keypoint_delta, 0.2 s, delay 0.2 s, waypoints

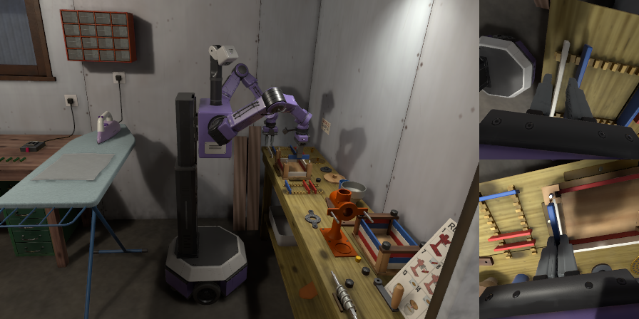R 347 617 1614, 0 100 0, -10 0 100, 6. L 227 705 2031, 0 100 0, 100 0 9, 24. Base. Camera 760, 1 38 93, 100 -4 0

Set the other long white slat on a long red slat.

R500528500499500506501500494 L500528500476500498524500502 B500500500
